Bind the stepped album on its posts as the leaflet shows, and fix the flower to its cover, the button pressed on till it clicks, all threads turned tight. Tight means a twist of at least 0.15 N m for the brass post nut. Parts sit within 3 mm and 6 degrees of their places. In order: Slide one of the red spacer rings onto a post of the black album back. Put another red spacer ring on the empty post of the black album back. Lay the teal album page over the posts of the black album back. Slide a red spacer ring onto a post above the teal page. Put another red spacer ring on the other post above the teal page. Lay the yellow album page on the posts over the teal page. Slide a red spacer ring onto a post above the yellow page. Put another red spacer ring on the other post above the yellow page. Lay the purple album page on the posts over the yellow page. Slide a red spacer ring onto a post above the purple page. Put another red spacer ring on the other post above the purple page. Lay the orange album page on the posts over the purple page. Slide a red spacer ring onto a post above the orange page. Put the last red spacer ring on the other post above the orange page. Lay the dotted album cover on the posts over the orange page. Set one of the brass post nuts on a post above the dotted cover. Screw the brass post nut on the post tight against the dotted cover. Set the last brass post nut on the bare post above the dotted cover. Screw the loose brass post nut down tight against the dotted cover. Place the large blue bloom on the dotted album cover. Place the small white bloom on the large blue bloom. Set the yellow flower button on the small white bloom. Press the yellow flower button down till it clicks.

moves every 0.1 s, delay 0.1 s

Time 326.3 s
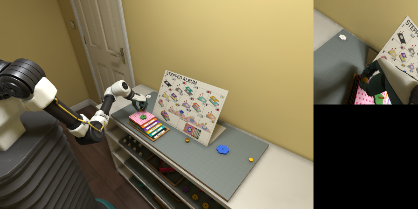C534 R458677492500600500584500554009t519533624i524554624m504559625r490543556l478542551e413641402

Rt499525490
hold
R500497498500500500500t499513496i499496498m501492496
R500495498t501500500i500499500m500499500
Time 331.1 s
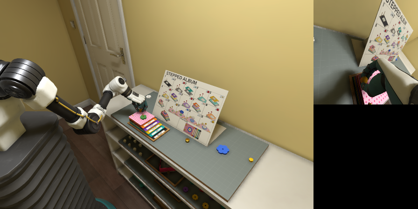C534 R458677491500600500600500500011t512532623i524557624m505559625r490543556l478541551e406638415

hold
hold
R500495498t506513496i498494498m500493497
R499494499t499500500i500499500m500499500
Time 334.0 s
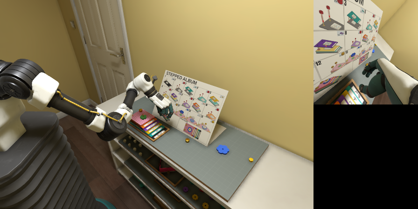C534 R497665455500600500588500452028t515525625i524568625m507568625r490540566l479539559e441627394

R546509461500517500500
R542513463499515500500
R535516469499512499500
R527518476500509499500
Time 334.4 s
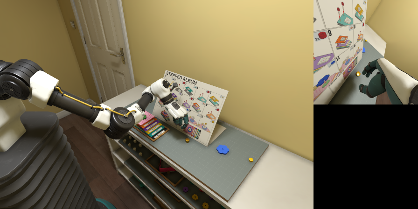C534 R518672437499600500573500432028t515525625i524568625m507568625r490540566l479539559e451618388

R517517485500506499500
R508515492
R502511497500502500500
R499504499
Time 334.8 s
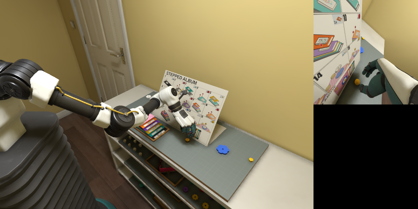C534 R523678433500600500569500428028t515525625i524568625m507568625r490540566l479539559e450618390

hold
hold
R499504499t500497500i500502501m500503500
R499511500
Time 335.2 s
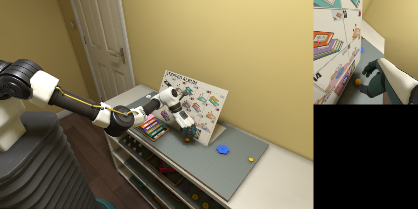C534 R523679432500600500568500427028t515525625i524568625m507568625r490540566l479539559e450619391

R499517500500499499500i500502500
R499518500
R498516500
R498512500
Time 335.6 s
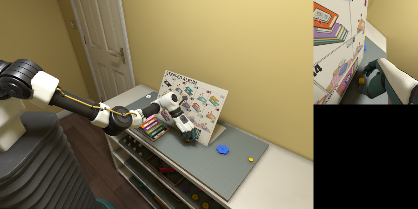C534 R523687432500600500569500427033t515523625i524571625m507571626r490540566l479539559e447621395

R499507499
R498504499500500500500
R499501500
hold
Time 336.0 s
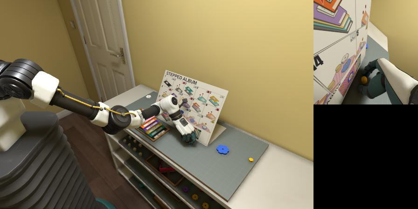C534 R523690433500600500569500427033t514523625i524571625m507571625r490540566l479539559e445622398

Rt501500500
R498500499
hold
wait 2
Rt501506500i500496500m500495500
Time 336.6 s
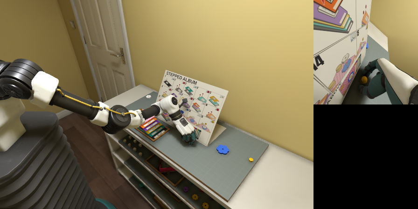C534 R523690433500600500569500428033t514523624i524571625m507571625r490540566l479539559e445622398

hold
Ri500496500m500494500
Rt501507500i500496500m500494500
Rt501507499i500496500m500495500
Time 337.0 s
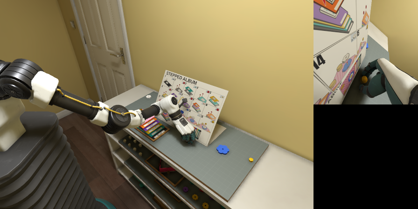C534 R523690433500600501569500428025t514525625i524566625m507565626r490540566l479539559e445622398

Rt501508499i500496500m500494500
Rt501509499i500495500m500494500
Ri500495500m500494499
Rt501506499i500495500m500496499
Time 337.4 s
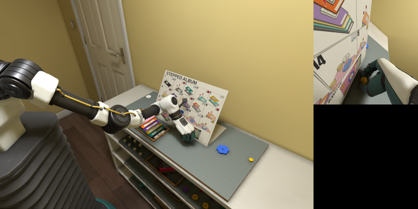C534 R523690433500600501569500428017t514528625i524561625m507559626r490540566l479539559e445622398

Rt501503499i500495500m500499499
Rt501509498i499499499m499497499
Rt502516496i499497498m499494497r500500497l500501498
Rt502522493i498494497m499492496l500500497
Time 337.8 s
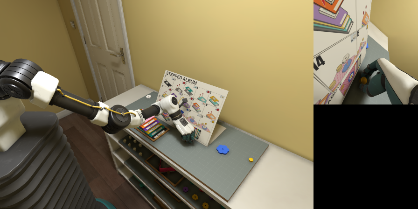C534 R523690433500600501569500428016t514527625i524559625m506557625r490540566l479539559e445622398

Rt503523493i499493497r500500497
Rt502521494m500493497r500500497l501501498
Rt502520494i499492497r500500497l501501498
Rr500500497l501501498
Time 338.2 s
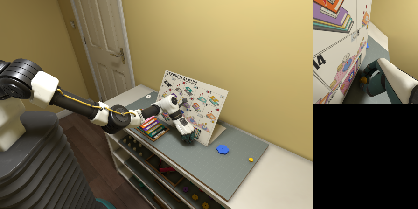C534 R523690433500600501569500428013t514530625i524559625m506557625r490540562l479540556e445622398

Rm499492497r500500497l500500498
hold
R499498498r500501497l500500498
R499493498
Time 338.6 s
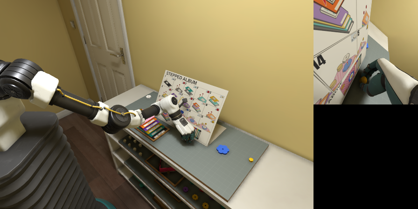C534 R523690433500600501569500428013t514530625i524559625m506557625r490540559l479540553e445622398

R499485498
R495473501500496499500m500492496r500501498l500501499
R488465505500490500500
R476463511500484500500
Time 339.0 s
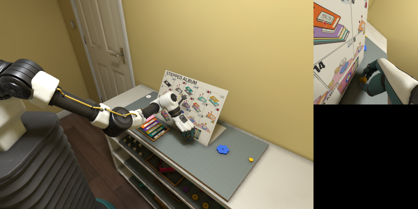C534 R522683433501600500572500430012t515531625i524559625m506557625r490542557l478541552e447621393

R466465518500480500500t501519494r499501499l500501499
R457471523500476501500
R453477526500473501500
R451482527500472501500
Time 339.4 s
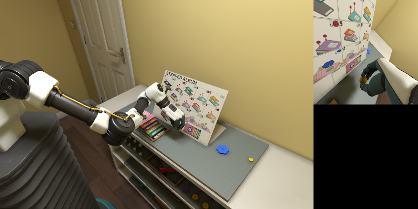C534 R505670443501600500591499459012t514531625i524559625m506557625r490543556l478542551e452617377

R453486527500471500500
R453489526500470500500
R454492525500471501500
R453494526500471501500
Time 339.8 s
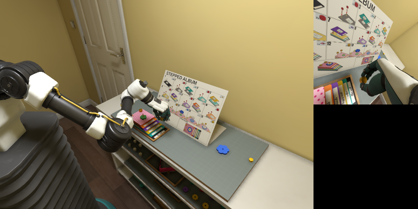C534 R489665453501600500600499495012t514531624i524559625m506557625r490543556l478542551e449620374

R453496527500471500500
R452497527500471500500
R450498528500471500500
R451501528500474500500
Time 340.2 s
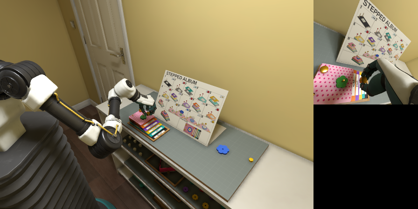C534 R470664465500600500593500536012t514531624i524559625m506557625r490543556l478542551e438630376

R454504526500477500500
R459506522500481501500
R467508518500486501500
R478509513501491500500
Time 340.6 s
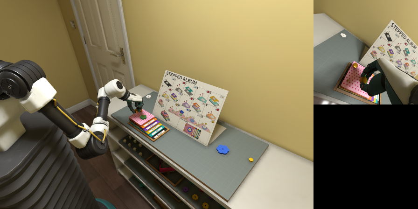C534 R452666476500600500578500563012t514531624i524559625m506557625r490543556l478542551e421641383

R486509507501494500500
R493505503
hold
R499499500500500500500
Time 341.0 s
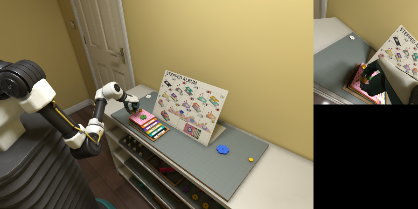C534 R448670479500600501573500569012t514531624i524559625m506557625r490543556l478542551e413643386

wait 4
R499499500
hold
hold
hold
R498500501
R498501501
R498503502
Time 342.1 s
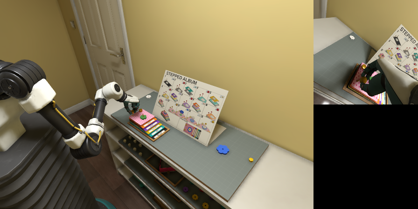C534 R448670479500600500573500569012t514531624i524559625m506557625r490543556l478542551e413643386

R497503502
R497503502
R498503501
R498504501
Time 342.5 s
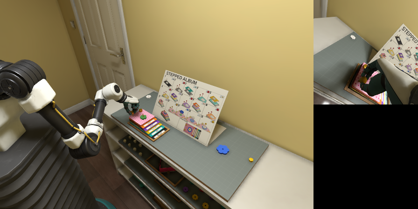C534 R447672480500600500573500569012t514531624i524559625m506557625r490543556l478542551e412644386

R498504501
R498504500
R499504500
R499504500
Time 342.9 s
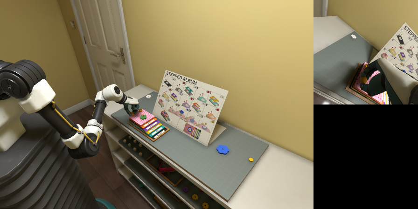C534 R447675480500600500573500569012t514531624i524559625m506557625r490543556l478542551e410644386

R499504500
R499503500t501514496i498493498m500493496r500501500
R499501500t501513497m500493497
Rt502515496m499493497
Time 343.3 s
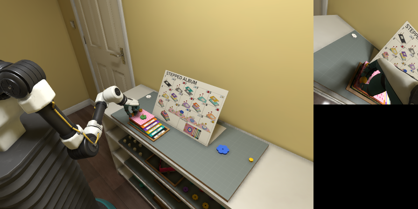C534 R447676480500600501573499569013t514530625i524559625m507557625r490543556l478542551e410644386

Rt502517495i499492497m499492496
R499499500t502519494i499491497m499491496
hold
Ri498491497
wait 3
R498499500499502500500t502517495i498492497
R497499500499507500500
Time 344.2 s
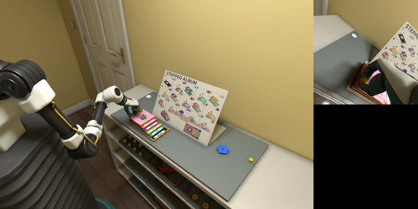C534 R447676480500600501573499569012t514530625i524559625m506557625r490543556l478542551e410644386

R497499500500522500500
R497500500500537500500t502519495i499490497
R497500500500546500500t503520494m500490496
R497500501500548500500
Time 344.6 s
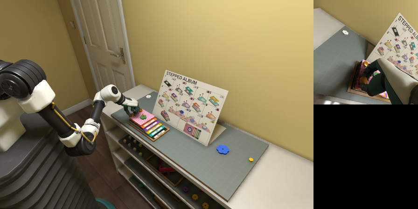C534 R447676480500600500589500545012t513531625i523559625m506557625r490543556l478542551e403645393

R498501501500548500500t503519494i498490496m500489495
R498501501499548500500
R498501501499548500500
R498501501500544500500
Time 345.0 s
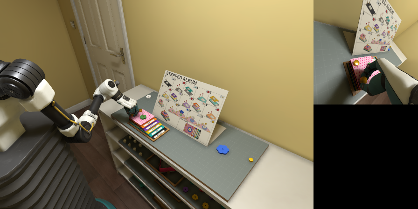C534 R446676480500600500598500478012t513531625i524558625m507558625r490543556l478542551e398642410

R498500501500529500500
Rt505519494
hold
hold
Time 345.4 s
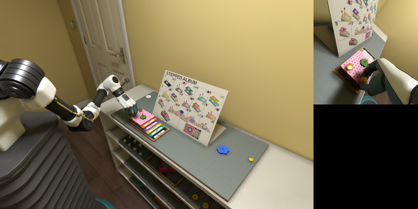C534 R446676480501600500580499440012t513531625i524558625m508558625r490543556l478542551e399638420

hold
R499499500500497501500t502511497i499495498m499494497
R499497500500490501500t500501500i500499500m500499500
R499497500500472500500t499498500i500502500m500502500
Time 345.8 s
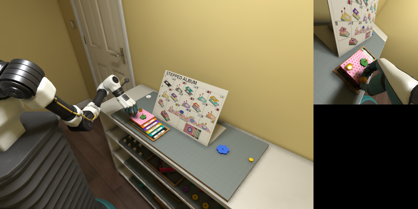C534 R446676480500600500582500443013t514530625i524559625m507558625r490543556l478542551e399638419

R499498500501454500500t499496500i500503500m500504500
R499498500501444500500t500494499i500507499m500509499r500499502l500499501
R499497499501443500500t501497500i499507500m499509500r500498504l500498504
R499498499500443499500i499504501m499506500r500497505l501497504
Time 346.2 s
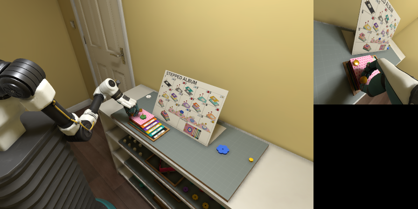C534 R446676480499600500600501504024t513525625i524565625m507565625r490543557l478541551e399645401

R500499499500443499500t501501500m499501500r500499506l501499505
R500499500500444500500i500499500
R499498500501444501500t501501500r500501503l500500503
R499498500501446501500m500499500r500500502
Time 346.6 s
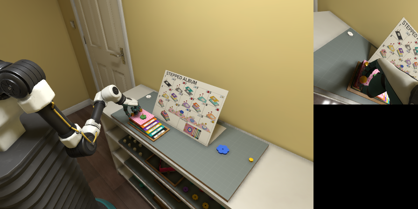C534 R446676480501600499573500569027t514526625i524567626m506568625r490541563l478540556e409644387

R499499499500447501500r500500502l500500502
R499499499500449500500
R499498500500452501500r500499501l501500501
R499498500500453501500r500499501
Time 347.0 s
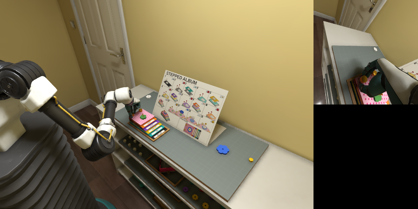C534 R446676480501600500505500600026t515526625i524567625m506567625r490541565l478539559e432634377

R500498501500453501500
R500499501500453501500
R500498501499451501500
R500498500499450501500
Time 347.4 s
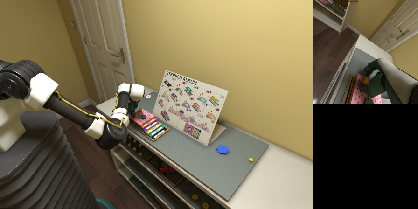C534 R446676480501600500441500581026t515526625i524567625m506567625r490540566l479539559e443626385

R499498500500446501500
R499498500500446500500
R498497500499462500500
R498497499499482500500
